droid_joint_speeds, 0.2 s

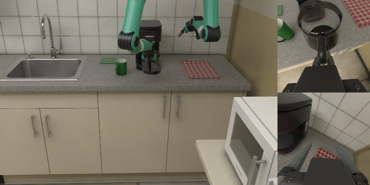R joints 20 -30 132 0 -42 -20, 305 -311 1183, 81 -30 -50, -16 -94 29, 80. L joints -53 -34 115 -12 -46 21, 162 45 1030, 46 -36 -81, -62 -79 0, 17. Torso joints 572. Base. Camera -1221 867 1644, 79 -43 -44, -47 -88 1

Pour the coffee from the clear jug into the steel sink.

[0.00, 0.01, 0.00, 0.00, 0.00, 0.01, 0.00, 0.02, 0.00, 0.00, 0.01, 0.00, -0.03, 1.00, 0.000, 0.004, 0.077, -0.09]
